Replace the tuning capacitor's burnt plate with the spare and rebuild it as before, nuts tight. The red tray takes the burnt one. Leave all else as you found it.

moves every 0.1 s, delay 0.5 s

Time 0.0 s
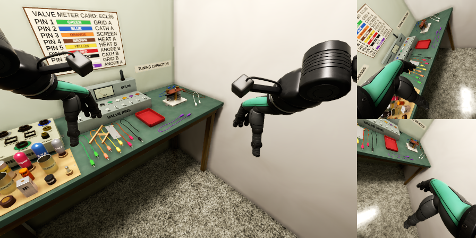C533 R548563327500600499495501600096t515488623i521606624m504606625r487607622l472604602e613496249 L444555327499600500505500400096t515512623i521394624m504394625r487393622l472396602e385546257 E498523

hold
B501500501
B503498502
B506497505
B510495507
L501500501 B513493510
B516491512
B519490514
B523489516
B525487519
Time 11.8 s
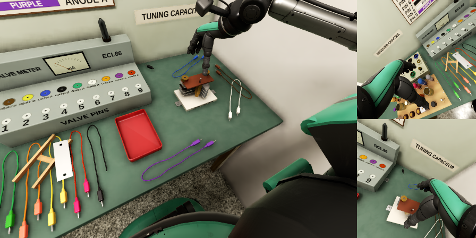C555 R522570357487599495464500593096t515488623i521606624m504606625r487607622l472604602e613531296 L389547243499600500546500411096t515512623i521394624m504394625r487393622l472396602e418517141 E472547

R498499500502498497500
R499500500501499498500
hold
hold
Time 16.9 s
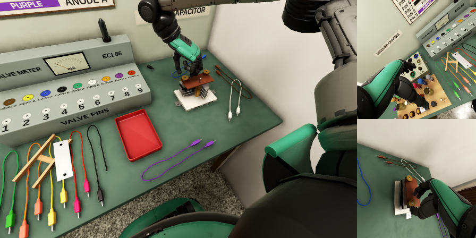C555 R515584361500600501600500495029t515525625i523569625m506569625r490540566l478539560e561513324 L389547243499600500546500411096t515512623i521394624m504394625r487393622l472396602e418517141 E472547

hold
hold
R500500500
Rt500504500i500498500m500497500
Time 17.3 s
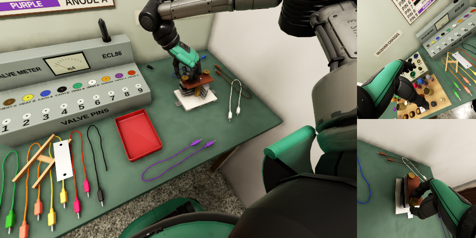C555 R515589361500600501600500496029t515525625i523569625m506569625r490540566l478539560e560516324 L389547243499600500546500411096t515512623i521394624m504394625r487393622l472396602e418517141 E472547

Rt500506500i500496500m500495500
Rm500495500
R500500500499499500500t500501500i500496500
Rt501504499i501500500m500499499r500500499
R500500500500500500500t501509497i500498499m500496498r500500498l501501498
Rt501514496i499496499m500494498r500500497
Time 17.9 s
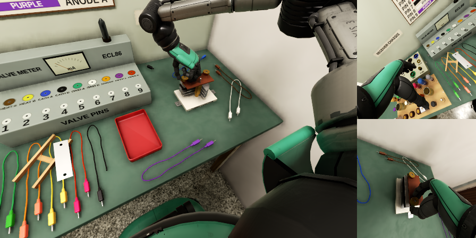C555 R515590360500600501600500495026t515526625i523568625m506567625r490540566l478539560e560516325 L389547243499600500546500411096t515512623i521394624m504394625r487393622l472396602e418517141 E472547

Ri499495499m500494498r500500497l501501497
R501499499500492500500m500493498r500500497
R501499499500478500500t501513497r500500497l501500498
R501499499500462500500t500509498i500497499m500495498r500500497l500500498e517489496
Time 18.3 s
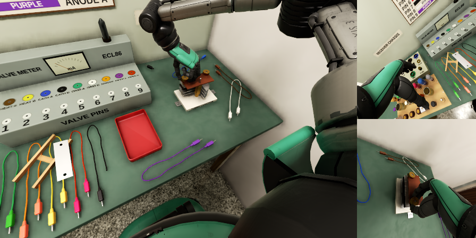C555 R515590360500600500600500496021t515529625i524565625m506565625r490540566l478539560e560516325 L389547243499600500546500411096t515512623i521394624m504394625r487393622l472396602e418517141 E472547

R500500499500449500500r500500497l500500498
R501500499500442500500l500500498
R501500499500438500500t498511497i499496499r500501497l500501498e550506487
R501500499500437500500t498512496m500495498l500501498e559519483
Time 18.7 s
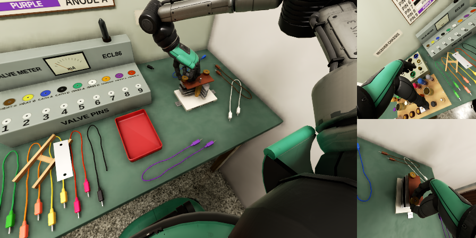C555 R515590360500600500600500503019t515530624i523564625m506564625r490540562l479540556e561516324 L389547243499600500546500411096t515512623i521394624m504394625r487393622l472396602e418517141 E472547

R501500499500437500500t498513496i499495499m500494498l500501498
R501500499500438500500r500501499l500501498e558526470
R501500500500439501500t498512497r500501499
R501500500500442501500t498511497i499494498
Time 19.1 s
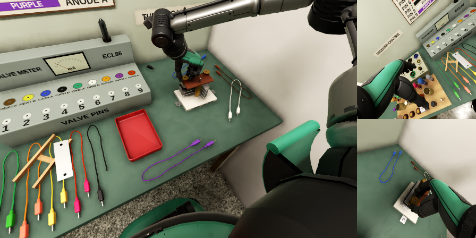C555 R515590360500600500574500567019t517530624i524565625m506564625r490540559l479540554e571512322 L389547243499600500546500411096t515512623i521394624m504394625r487393622l472396602e418517141 E472547

R501500500500448501500
R501500500500453501500r499501499
R501499501500456501500
R501499501500457501500
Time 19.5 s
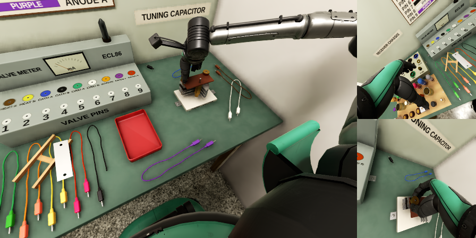C555 R515590360501600499496501600018t516531624i524565625m506564625r490541557l478542551e594520313 L389547243499600500546500411096t515512623i521394624m504394625r487393622l472396602e418517141 E472547

R501499501500458501500
R501500501500457500500
R501500501500454500500e484506515
R500500501500451500500
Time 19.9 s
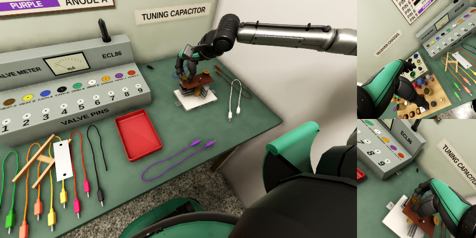C555 R515590360501600500431501573018t515531624i523565625m506565625r490542556l478542551e606526304 L389547243499600500546500411096t515512623i521394624m504394625r487393622l472396602e418517141 E472547

R500500501500445500500
R500500501500440499500
R500500501500437499500
R499500501500436499500
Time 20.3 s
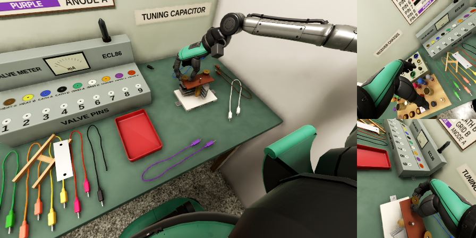C555 R515589360501600500402501522018t515531624i524565625m506565625r489542556l478542551e605527305 L389547243499600500546500411096t515512623i521394624m504394625r487393622l472396602e418517141 E472547

R499500500500437499500e442498523
R500500500500440499500t499508498i500496499m500494498r500501500
R500499500500447499500t500503500i500499500m500498500r500501500e456495511
R500500500500457498500t500499500i500501500m500501500r500499500
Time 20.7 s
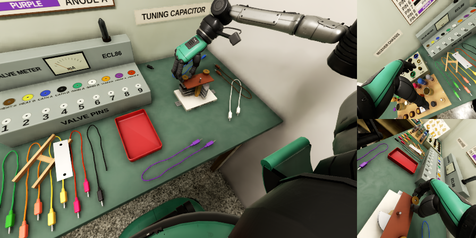C555 R515589360500600500415500447018t515531624i524565625m506565625r489542556l478542551e593529315 L389547243499600500546500411096t515512623i521394624m504394625r487393622l472396602e418517141 E472547

R500499500500475498500i500502500m500502500r500499500
R501499500500490498500t499499499i500502500m500503500
Rt499498500i500503500m500503500
Rm500503500
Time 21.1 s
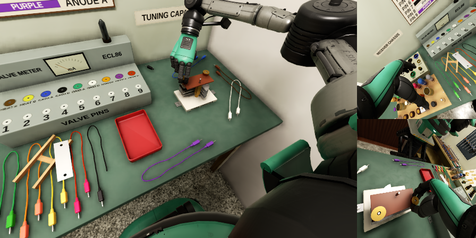C555 R515590361499600500483500402019t515531624i524565625m506564625r490543556l478542551e572530324 L389548243499600500546500411096t515512623i521394624m504394625r487393622l472396602e418517141 E472547

R500500500t500498500i499500500
R500500500500508500500t500498500i500499500r500498502l500499501
R500500499500522500500i500500501r500499506l501498505
R501500499500538500500i500501500r500499505l500499504e528499494
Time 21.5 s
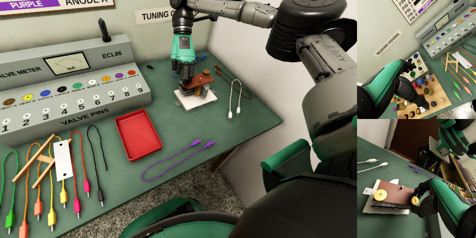C555 R515589361500600500513500401023t515529624i524567625m506567625r490542556l478542551e563529326 L389547243499600500546500411096t515512623i521394624m504394625r487393622l472396602e418517141 E472547

R501500499500551500500t500499500i500501500r500500504l501498504
R502499500500558500500r500500502l501499504
R501500499500562501500r500500502l501499504e556499479
R501499499501563501500r500500502
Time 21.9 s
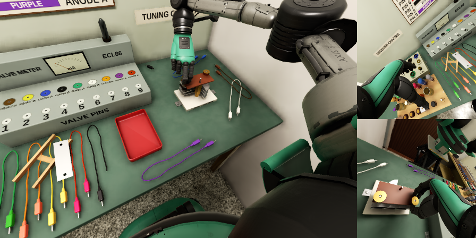C555 R515589361500600500506500400027t515526624i523568625m506569625r490541557l478541551e564529326 L389547243499600500546500411096t515512623i521394624m504394625r487393622l472396602e418517141 E472547

R500499499500564501500r500500502
R500499499500561501500r500500502
R500499499501555502500r500500502e536498472
R499499499501550501500
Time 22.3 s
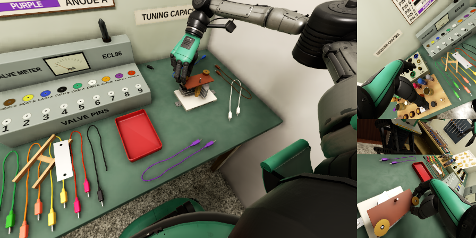C555 R515590360501600499440500420028t515525624i524569625m506569625r490540563l479539557e578530322 L389547243499600500546500411096t515512623i521394624m504394625r487393622l472396602e418517141 E472547

R499499499501547501500
R499500499500545501500
R499499499500544501500
R499499500500545500500
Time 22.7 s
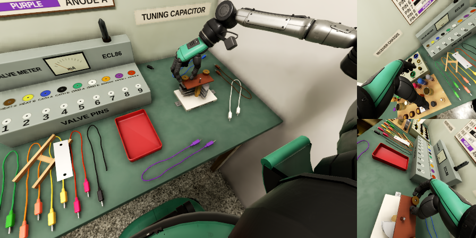C555 R515590360501600499400501493028t514525624i524569625m506569625r490540565l479539559e598529311 L389547243499600500546500411096t515512623i521394624m504394625r487393622l472396602e418517141 E472547

R499499500500546500500
R499500501500549500500
R500500501500555500500
R500500501500561499500
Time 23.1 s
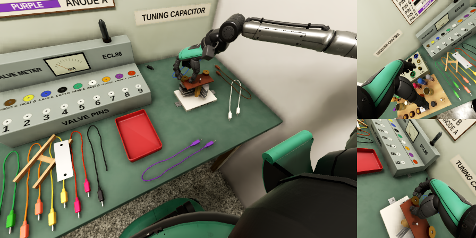C555 R515590360500600499416500554028t514525624i524569625m506569625r490540566l479539559e606529304 L389548243499600500546500411096t515512623i521394624m504394625r487393622l472396602e418517141 E472547

R499500501500564499500e451491535
R499500501500564499500e445489533
R499500501500564499500
R500499500499564499500e446499522
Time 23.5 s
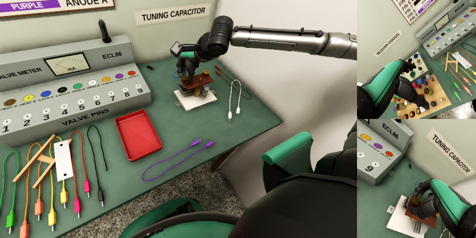C555 R515590360499600499466501594028t514525624i524569625m506569625r490540566l479539559e605529306 L389548243499600500546500411096t515512623i521394624m504394625r487393622l472396602e418517141 E472547

R500501499499562499500e448496517
R500500499499558499500t501505500i500496500m500495500e453485511
R500500499499550499500e461481506
R499499500499538499500t500505500i500496500m500495500e472484502
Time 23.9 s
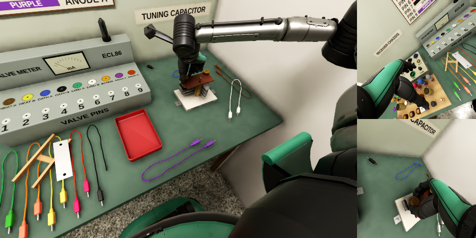C555 R515589360498600500550501586028t514525624i524569625m506569625r490540566l479539559e588526317 L389547243499600500546500411096t515512623i521394624m504394625r487393622l472396602e418517141 E472547

R500499500499520500500i500499500m500499500
Rt501507498i500498499m500497498r500500498l500500499
Rt502511496i499495498m500495497r500500497l501500497
R500499500500500500500t502513496m500494497
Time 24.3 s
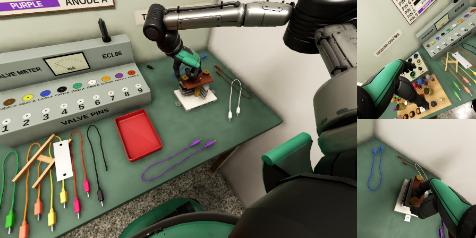C555 R515590360500600501598500521024t515527624i524567625m506567625r490540566l479539559e569523324 L389547243499600500546500411096t515512623i521394624m504394625r487393622l472396602e418517141 E472547

R500499500500499500500i499494499m500494498r500500497l501501497
R500499500500488500500r500500497l501500497
R501499499500473500500e512491497
R501499499500457500500r500500497l500500498
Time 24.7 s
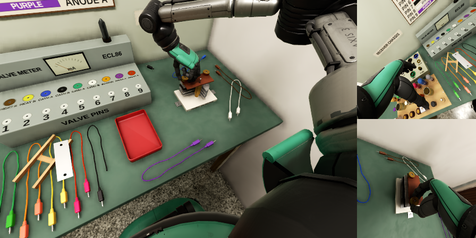C555 R515590360500600500600500496020t514530624i524565625m506565625r490540565l479539559e562519325 L389547243499600500546500411096t515512623i521394624m504394625r487393622l472396602e418517141 E472547

R501499500500447500500
R500499500500441500500e541493489
R500499500501438500500r500501498l500501498
R500499499500437500500
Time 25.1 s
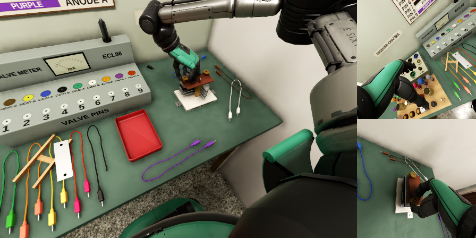C555 R515590360500600500600500506018t515531624i524564625m506564625r490540561l479539555e562519325 L389547243499600500546500411096t515512623i521394624m504394625r487393622l472396602e418517141 E472547

R500499499500437500500
R500499499500437500500r500501498l500501499e557523469
R501499499500437501500
R501499499501442501500
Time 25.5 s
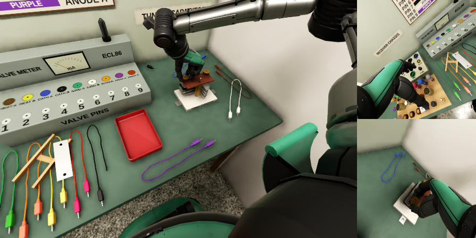C555 R515590360500600500569500572018t516530624i524564625m506563625r490540559l479539553e574516322 L389547243499600500546500411096t515512623i521394624m504394625r487393622l472396602e418517141 E472547

R500499500501449501500t500511497r499502499l500501500
R500499500500454500500
R500499500500456500500
R500499500500457500500
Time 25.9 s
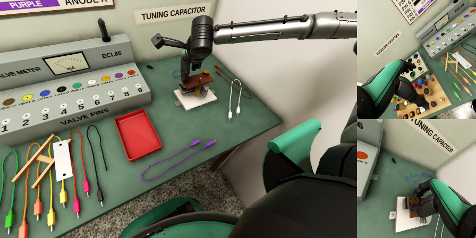C555 R515589360500600499489501599018t516531624i524564625m506564625r490541557l478541551e596520312 L389547243499600500546500411096t515512623i521394624m504394625r487393622l472396602e418517141 E472547

R500499500500457500500
R500499500500455500500
R501500500500452500500e481506517
R500500499499447500500
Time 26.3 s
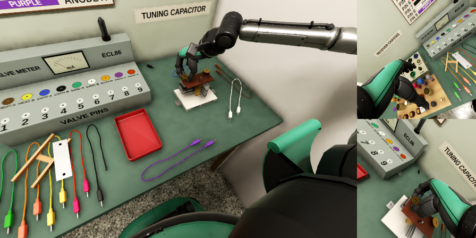C555 R515589360501600499427501568018t516531624i524565625m506564625r490543556l478542551e607526303 L389546243499600500546500411096t515512623i521394624m504394625r487393622l472396602e418517141 E472547

R500500499499441500500
R500500499500437500500e452500531
R500500499500436500500
R500499499500437500500
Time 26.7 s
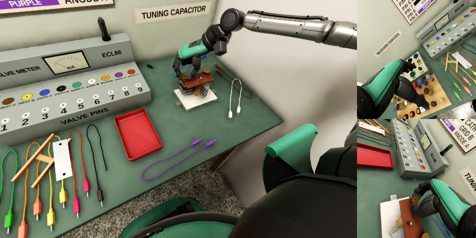C555 R515589360501600500401501515018t516531624i524565625m506564625r490543556l478542551e604526306 L389547243499600500546500411096t515512623i521394624m504394625r487393622l472396602e418517141 E472547

R500500499500438500500e444497520
R500499499500444499500t500506498i500497499m500497499
R501499499500452498500t500501500i500501500m500501500
R501499499t500500499i500502500m500502500
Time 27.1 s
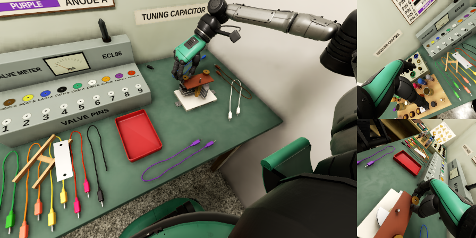C555 R515590360500600500422500438018t515531624i524564625m506564625r490543556l478542551e590529317 L389547243499600500546500411096t515512623i521394624m504394625r487393622l472396602e418517141 E472547

R501499500501505499500t500500499i500503500m500503500
R502500500501533500500t499500499i500503500m500503500e525497495
R503500500501551500500t499499500i500503500m500503500
R502500500500559500500
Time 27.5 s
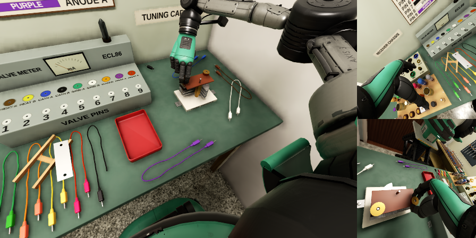C555 R515589360500600499491499400019t515529624i524564625m506563625r490543556l478542551e569528325 L389548243499600500546500411096t515512623i521394624m504394625r487393622l472396602e418517141 E472547

R502499500500563500500e556498479
R501499500500564500500t500499500r500499502l500500502
R501499499501564501500t500498500r500498506l501498505
R501499499501561501500r500499504l501497505
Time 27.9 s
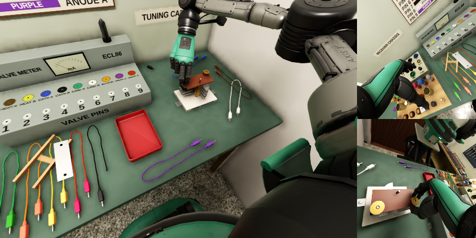C555 R515590360500600500478500402024t515527624i524567625m506566625r490543556l478542551e568528325 L389548243499600500546500411096t515512623i521394624m504394625r487393622l472396602e418517141 E472547

R500498499501556502500m500501500r501497504l501498505
R499498499501551501500r501498504l500500503
R499499499501547501500l500500502
R499499499501545501500r500500502l500500502e513498488
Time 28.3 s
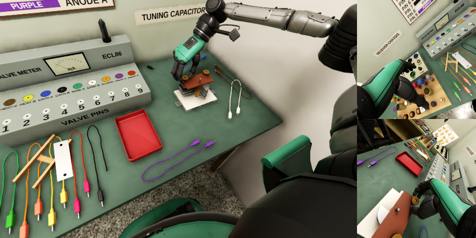C555 R515590360502600499412501453026t515526624i524568625m506568625r490542557l478542552e588528318 L389547243499600500546500411096t515512623i521394624m504394625r487393622l472396602e418517141 E472547

R500499499500544501500r499501502
R500499500500545501500
R500500500500546500500
R499500500500549500500
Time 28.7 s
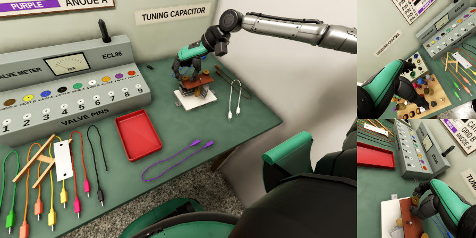C555 R515590360501600499404501527028t515525624i524568625m506569625r491539563l478540558e604528307 L389547243499600500546500411096t515512623i521394624m504394625r487393622l472396602e418517141 E472547

R498500500500555500500
R498500501500561500500e462489531
R499500501500564499500
R500500501500564498500
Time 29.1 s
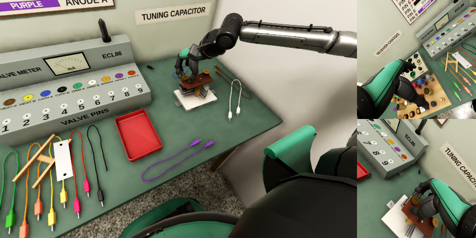C555 R515589360500600499437501578028t515525624i524568625m506569625r490540566l478539559e607528303 L389547243499600500546500411096t515512623i521394624m504394625r487393622l472396602e418517141 E472547

R500500500500564498500e443495528
R499500500500563499500
R499500500499562499500e451499516
R499501499498558499500t500503500i500496500m500497500e456491510
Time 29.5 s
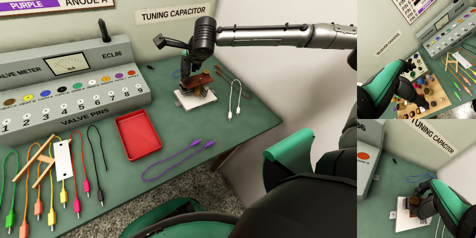C555 R515589360498600499509501600028t515525624i524568625m506569625r490540566l478540559e598526311 L389547243499600500546500411096t515512623i521394624m504394625r487393622l472396602e418517141 E472547

R500499499499550499500e463482505
R500498500500537500500t500503500i500496500m500496500e473483502
R500499500500520500500t500503500i500497500m500496500
hold
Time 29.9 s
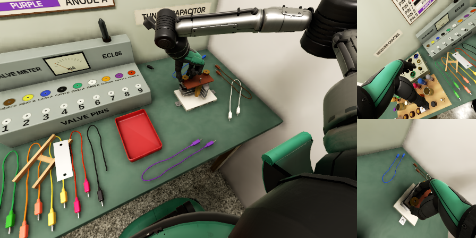C555 R515589360499600501582500557028t515525624i524568625m506569625r490540566l478540559e577523322 L389547243499600500546500411096t515512623i521394624m504394625r487393622l472396602e418517141 E472547

Rt501500500i500499500m500501500
Rt501505499i499498499m500499499r500500499l501500499
R500500500500499500500t501510497i499495498m500496498r500500497l501500497
R500500500500488500500t501508498i499496499m500497499
